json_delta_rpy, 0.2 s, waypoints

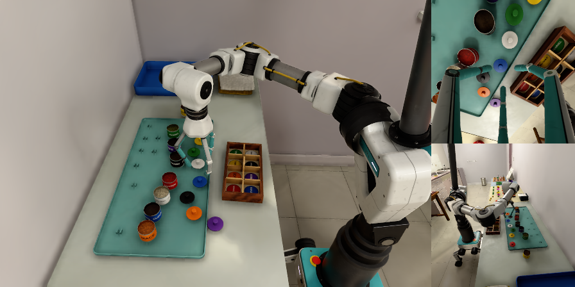R 547 -141 92, -2 -1 -100, -100 3 2, 61, tips 0 -37 199, 32 19 200, -32 19 199. Base. Camera 482 488 753, 2 -74 -67, -100 -3 0

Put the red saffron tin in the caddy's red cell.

{"arm": {"position": {"x": 69.2, "y": 10.4, "z": -3.4}, "rotation": {"roll": 0.4, "pitch": -0.7, "yaw": 1.2}, "thumb": {"thumb_x": 0.0, "thumb_y": 0.5, "thumb_z": 0.0}, "index": {"index_x": 0.5, "index_y": 0.0, "index_z": 0.1}, "middle": {"middle_x": -0.5, "middle_y": 0.2, "middle_z": -0.1}}, "base": {"forward": 0.1, "left": -0.1, "turn_left": 0.0}}
